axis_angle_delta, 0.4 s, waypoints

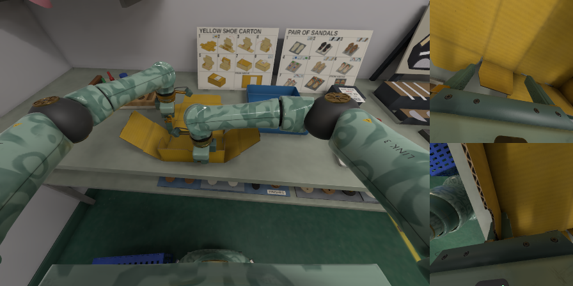R 451 39 18, 1 0 -100, 100 -3 1, 3. L 633 190 42, 0 9 -100, -99 -15 -1, 108. Base. Head 0 52. Camera 161 0 494, 62 0 -79, 0 -100 0

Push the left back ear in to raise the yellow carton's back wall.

right position: 0.0 0.0 -1.0; rotation: 0.01 0.60 -0.80 1.2; gripper: 0.0
left position: -1.2 -0.3 0.1; rotation: -0.25 0.18 0.95 0.5
base: 0.0 0.0 0.0
head: 0.2 -0.1
